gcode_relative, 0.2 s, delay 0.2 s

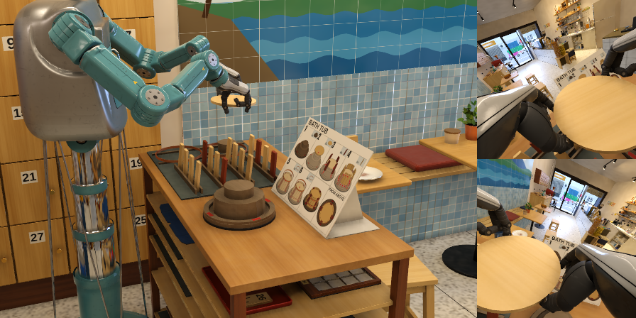R 515 -56 332, 2 33 -94, 100 0 2, 33, tips 15 14 124, 15 80 125, 6 44 75. L 513 93 332, 3 -34 -94, -100 -2 -2, 34, tips 15 -13 125, 14 -80 125, 6 -43 75. Base. Camera 280 -2050 864, 11 94 -33, 99 -12 -1

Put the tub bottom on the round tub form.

T1 G91 G1 X0.0 Y0.0 Z0.0 A0.0 B0.0 C0.0 S33.5
T1 M100 (thumb) 0.0 -1.1 0.1
T2 G91 G1 X0.0 Y0.0 Z0.0 A0.0 B0.0 C0.0 S32.9
M100 (base) 0.7 -0.9 -0.2
